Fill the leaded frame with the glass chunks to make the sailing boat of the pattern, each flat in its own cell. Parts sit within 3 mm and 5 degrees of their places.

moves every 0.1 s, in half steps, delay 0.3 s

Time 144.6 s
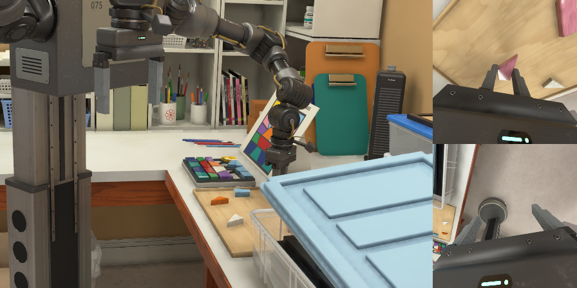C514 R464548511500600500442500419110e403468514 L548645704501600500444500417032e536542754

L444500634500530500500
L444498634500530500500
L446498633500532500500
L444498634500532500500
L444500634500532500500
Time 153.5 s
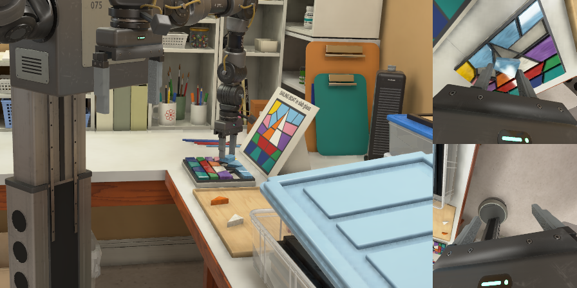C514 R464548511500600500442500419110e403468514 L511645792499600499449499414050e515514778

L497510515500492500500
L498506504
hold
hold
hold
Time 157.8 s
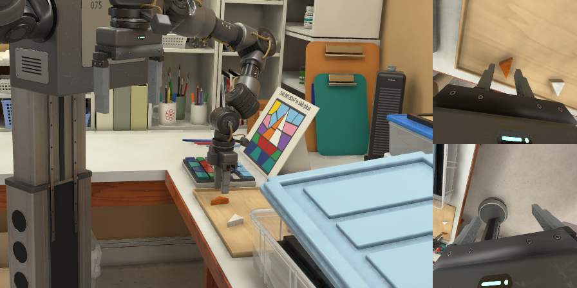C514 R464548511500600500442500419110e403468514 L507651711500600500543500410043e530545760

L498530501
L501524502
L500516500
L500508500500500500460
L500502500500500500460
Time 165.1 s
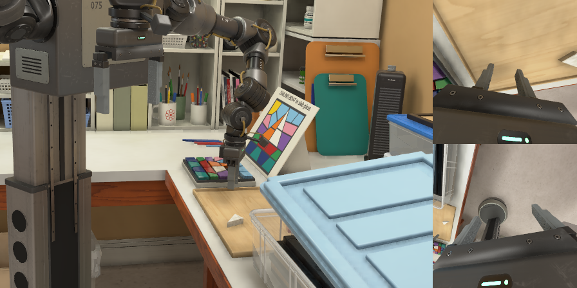C514 R464548511500600500442500419110e403468514 L516647711500600500468500405047e530539763

L508500403500610500500e546536399
L510502401500610500500e541532395
L509506410500602500500e531526403
L506510420500592500500e523522412
L503514445500564500500e512520440
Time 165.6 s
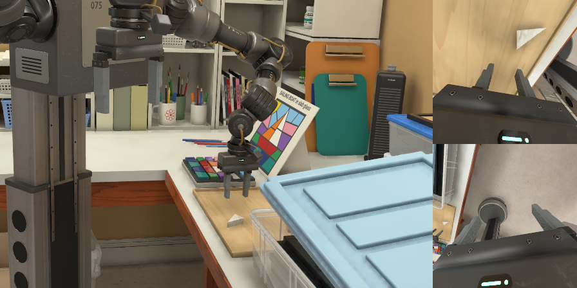C514 R464548511500600500442500419110e403468514 L518647687500600500404500472047e541551741

L501514469500538500500
L500512490
L500508497500504500500
L500504500
hold
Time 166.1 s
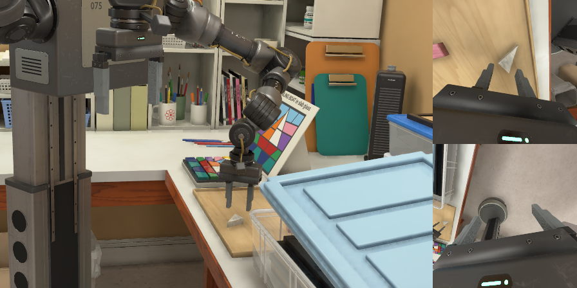C514 R464548511500600500442500419110e403468514 L520650672500600500405500530047e546557722

hold
L498512501
L500526503
L501530502
L503524500
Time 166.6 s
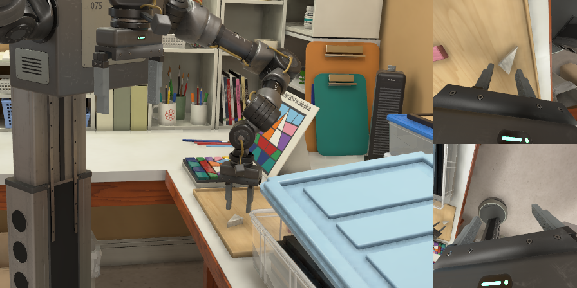C514 R464548511500600500442500419110e403468514 L520652672500600500405500531047e546558722

L499514498
L499508498500500500460
L499502498500500500460
L500500500500500500460
L500498500499500498462
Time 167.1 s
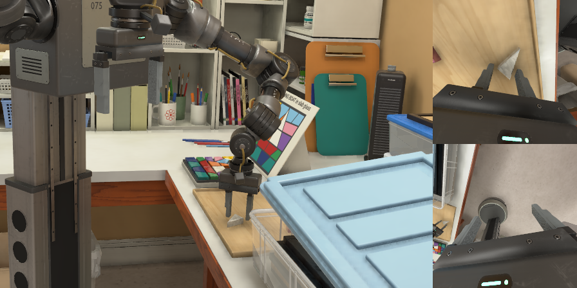C514 R464548511500600500442500419110e403468514 L520657672500600500405500531047e544561722

hold
hold
hold
L498490501
L498478501
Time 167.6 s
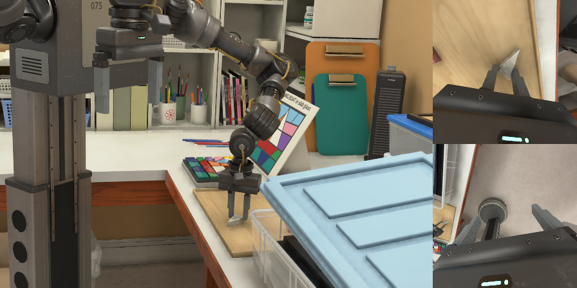C514 R464548511500600500442500419110e403468514 L520657672500600500405500531031e544561722

L501456502
L500440507501494502500
L499444531501478502500
L496464561500458500500
L494484600500432500500
L493496629500412500500
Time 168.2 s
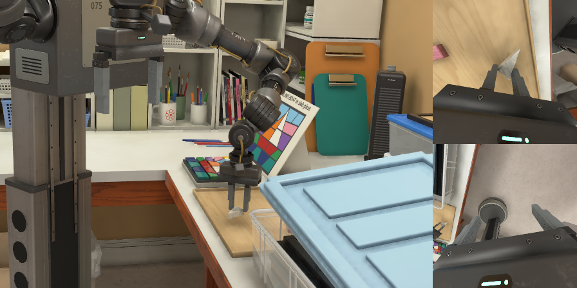C514 R464548511500600500442500419110e403468514 L520649672500600500404500529031e546557723

L491500646500402500500
L491500649500396500500
L492498647500396500500
L492498647500396500500
L491498646500398500500
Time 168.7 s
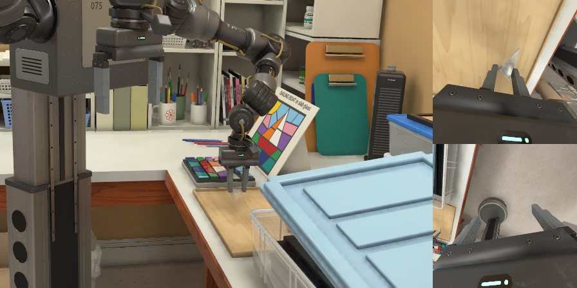C514 R464548511500600500442500419110e403468514 L518645697500600500405500470031e538547749

L491498646499398498500
L494498649499398498500
L494500646499398498500
L494500649500396500500e466446524
L493500645500400500500e469464519
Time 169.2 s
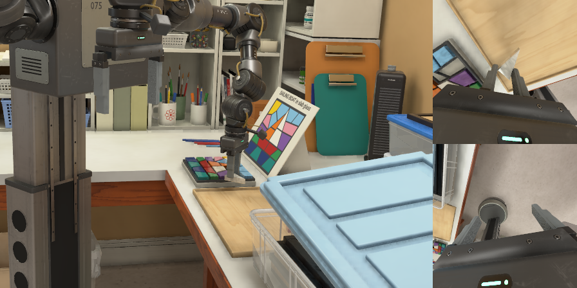C514 R464548511500600500442500419110e403468514 L516645734500600500465500406031e521525774

L492502637500404500500e481476512
L492506620500416500500e494494505
L495510585502440499500e498504501
L498514547502466499500e500514500
L499510518e505510496
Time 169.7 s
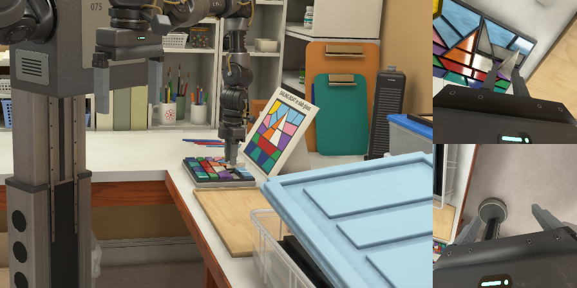C514 R464548511500600500442500419110e403468514 L514645770500600499550500413031e513513779

L499504506501496502500e504508499
hold
L502502499
hold
hold
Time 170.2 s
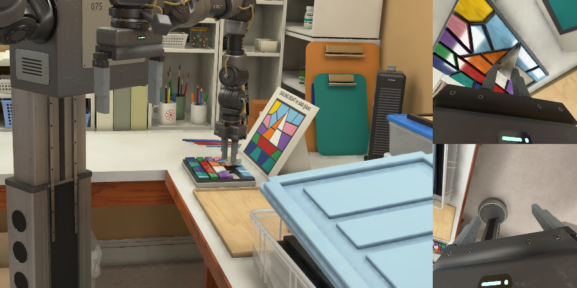C514 R464548511500600500442500419110e403468514 L514647783500600500573500432031e513515779

hold
L499508498499500498500
L499518498
L500522500499500498500
L500518503
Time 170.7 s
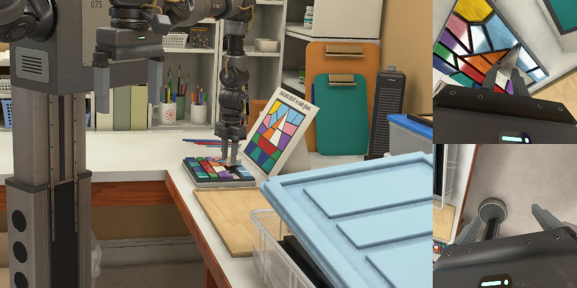C514 R464548511500600500442500419110e403467514 L514648783500600500573500432031e514515779

L500512500
L500508500
hold
L500502500500500500510
L500500500500500500508
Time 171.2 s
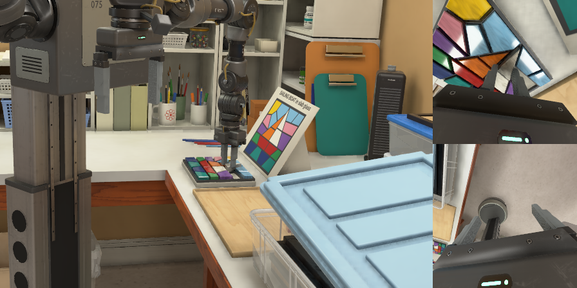C514 R464548511500600500442500419110e403467514 L514652783501600499573499432031e515519778

hold
hold
hold
hold
L499492498
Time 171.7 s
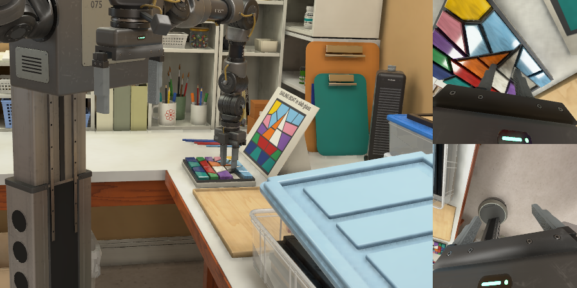C514 R464548511500600500442500419110e403467514 L514653783501600499573499432039e516520778

L500484497
L503476490
L510474477500504500503
L523480444500510500500
L537492411500514500500
L548498382500518500500
L552500371500520500500
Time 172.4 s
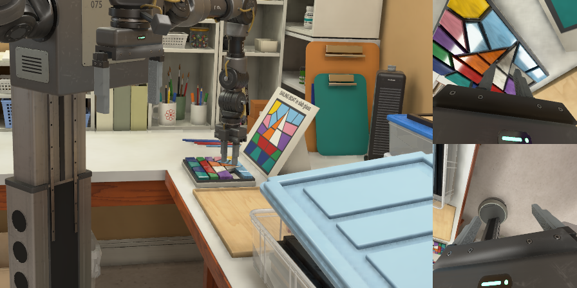C514 R464548511500600500442500419110e403467514 L514649781501600500572499431039e514516779

L554500367500520500500
L554502367500520500500
L554500367500522500500
L555500364500522500500
L554500367501520502500
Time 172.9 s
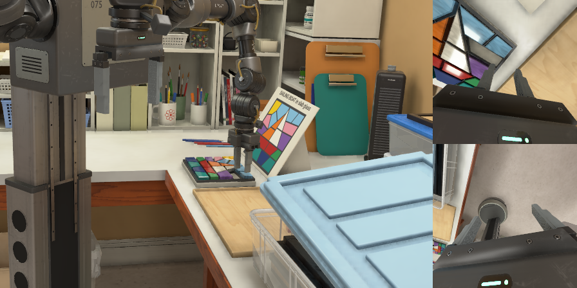C514 R464548511500600500442500419110e403467514 L526647753501600499561499421042e518519776

L555500364501520502500
L555500364500520500500
L556500366500522500500e565552404
L556500366500522500500
L556500366502522499500
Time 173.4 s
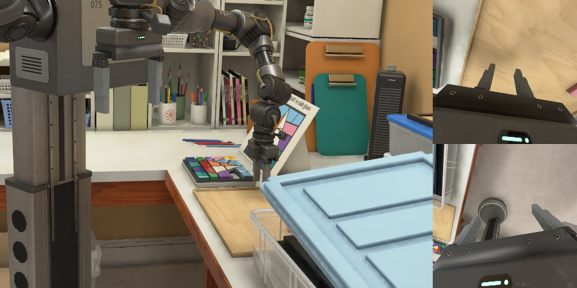C514 R464548511500600500442500419110e403467514 L539647720500600499546499411042e530534764

L553500366502520499500
L553500368500520500500
L550504375500518500500
L543510391500516500500
L530514424500512500500
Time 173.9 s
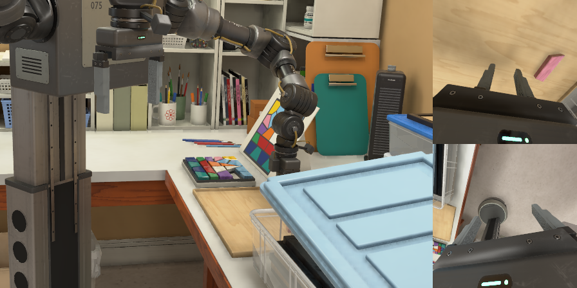C514 R464548511500600500442500419110e403468514 L553648686500600500529500404042e545546738

L517514457500508500500
L508512484
L502508496
L500504503
hold
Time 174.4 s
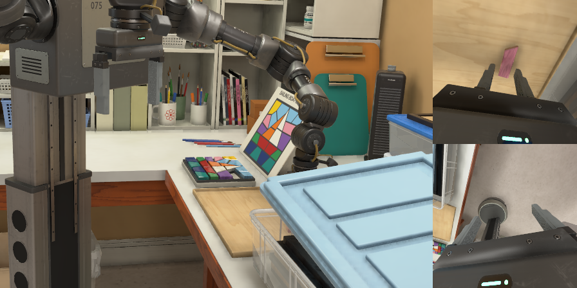C514 R464548511500600500442500419110e403468514 L562650663499600500516500401042e550551715

hold
hold
L500514500e501500494
L498526501
L498530501
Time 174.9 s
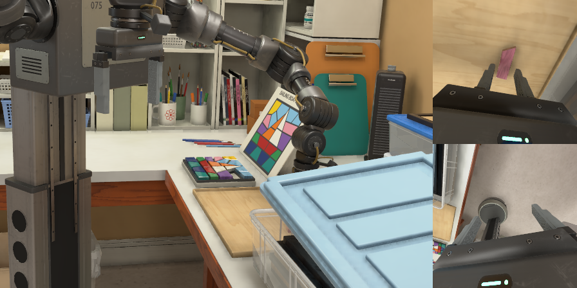C514 R464548511500600500442500419110e403468514 L563651662500600500516500401042e550552714

L498524501
L500514500
L500508500500500500460
L500502500500500500460
L500500500500500500460
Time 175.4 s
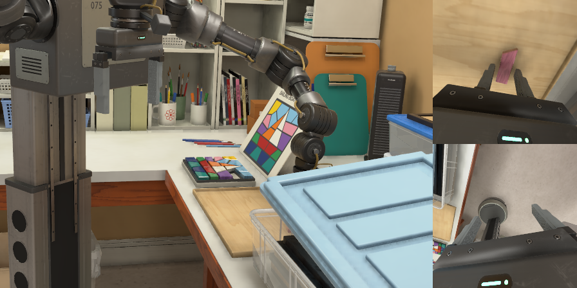C514 R464548511500600500442500419110e403468514 L563656663500600500516500401042e550554712

L500500500500500500462
hold
hold
L500498500
L500490500
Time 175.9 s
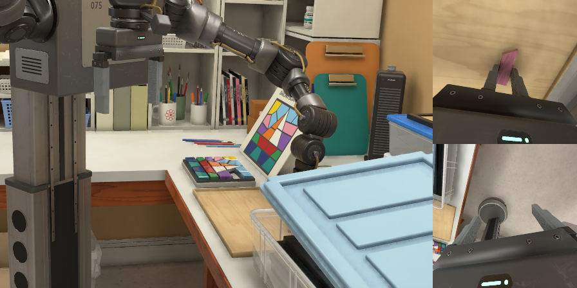C514 R464548511500600500442500419110e403468514 L563657662500600500516500401027e549554712

L500478500
L498454501
L498438507500498500500
L489442529500486500500
L476462557500472500500
L460484596500456500500
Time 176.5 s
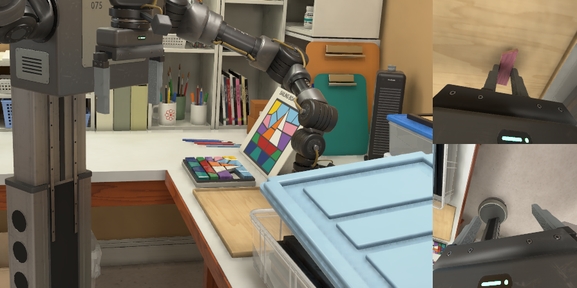C514 R464548511500600500442500419110e403468514 L563651663500600500516500401027e550552713

L448496623500444500500
L442500638501436502500
L440498642501434502500
L442498641500434500500
L441500639500434500500
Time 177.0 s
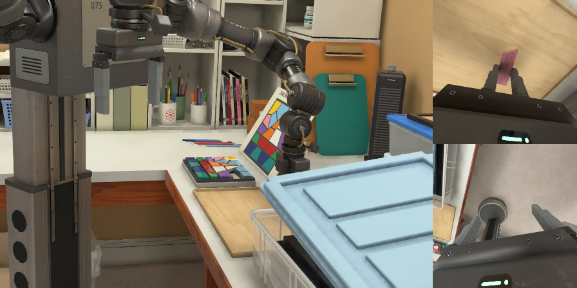C514 R464548511500600500442500419110e403468514 L553645687500600500553500415027e544545739

L441500639498434501500
L441498639498434501500
L440498642500434500500
L442498641500434500500
L441500639500436500500
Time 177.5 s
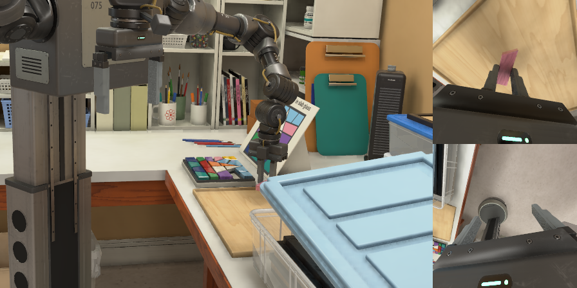C514 R464548511500600500442500419110e403468514 L540645718500600500588500453027e532536762

L442500638500436500500
L446502630500438500500
L454506617500446500500e473470518
L467510581500464500500
L480512546500478500500
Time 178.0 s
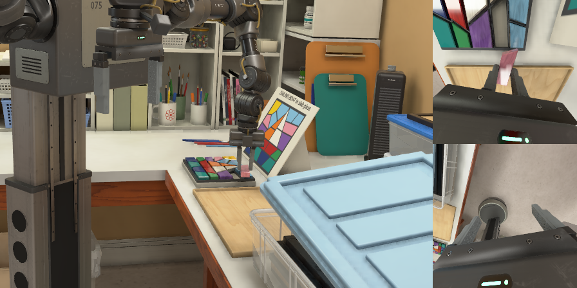C514 R464548511500600500442500419110e403468514 L525645753500600500600500508027e518519776

L492508516
L498506504
hold
hold
L500500500
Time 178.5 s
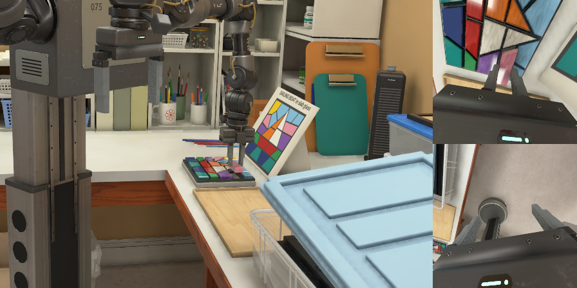C514 R464548511500600500442500419110e403468514 L519647768500600500595500532027e515515778

hold
hold
hold
L499508498
L499518498
L499522498
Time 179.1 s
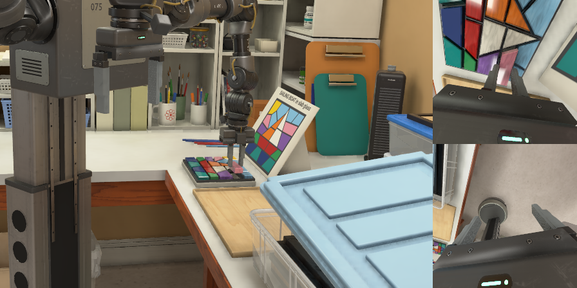C514 R464548511500600500442500419110e403468514 L519648768500600500595500531027e515516778

L502520499
L500514500
L500508500
hold
L500502500500500500510
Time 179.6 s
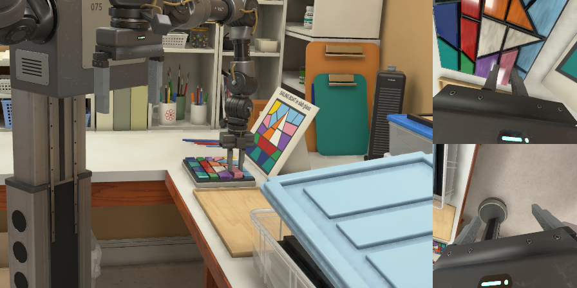C514 R464548511500600500442500419110e403468514 L519652768500600500595500531027e516519777

L500500500500500500507
L500500500
hold
hold
hold
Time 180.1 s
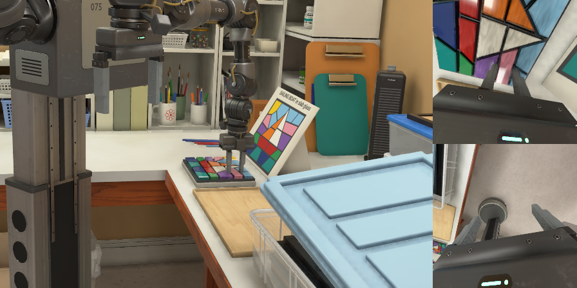C514 R464548511500600500442500419110e403468514 L519653768500600500595500531034e517521777

L500488500
L500470500
L500430500
L500392500500500500540
L498370501500500500540e436386524
L497374500500500500540
L497408500500500500540
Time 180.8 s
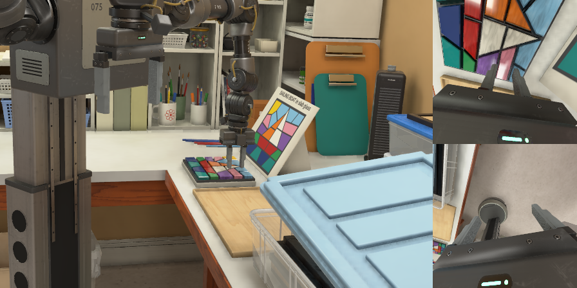C514 R464548511500600500442500419110e403468514 L519646768500600500595500531034e515515778

L499446498498500501540
L502480499498500501531
hold
hold
hold
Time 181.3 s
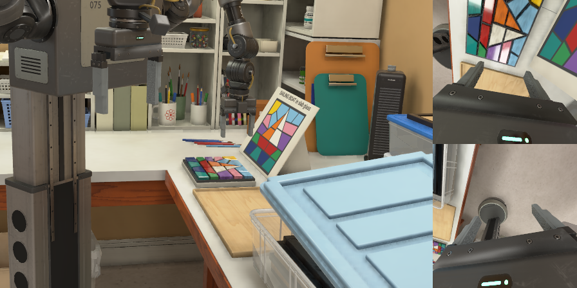C514 R464548511500600500442500419110e403468514 L519621768500600500595500532094e502493782

hold
hold
hold
hold
hold
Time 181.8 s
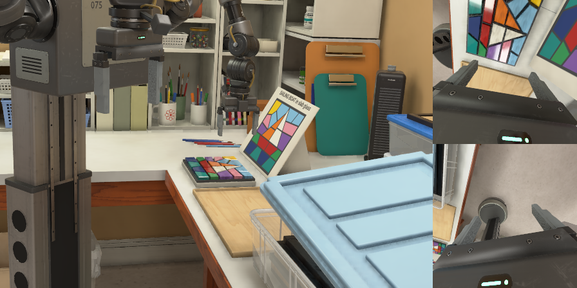C514 R464548511500600500442500419110e403468514 L519620768500600500595500532110e502492782

hold
hold
hold
L500498500
hold
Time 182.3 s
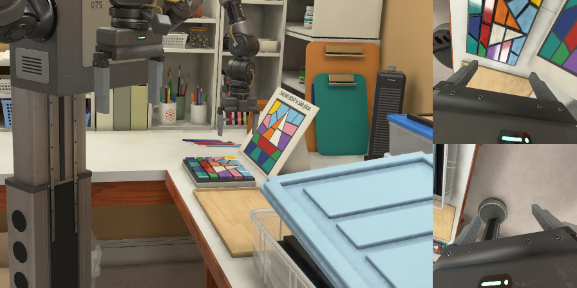C514 R464548511500600500442500419110e403468514 L519620768500600500595500532110e502492782

hold
hold
hold
hold
hold
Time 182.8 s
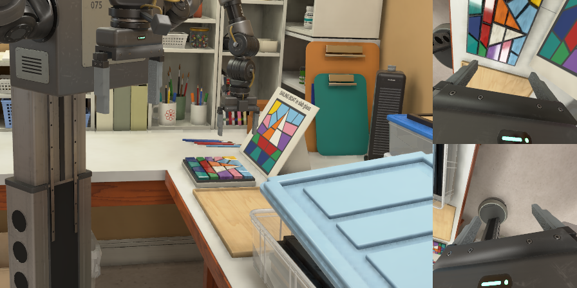C514 R464548511500600500442500419110e403468514 L519620768500600500595500532110e501492782

done
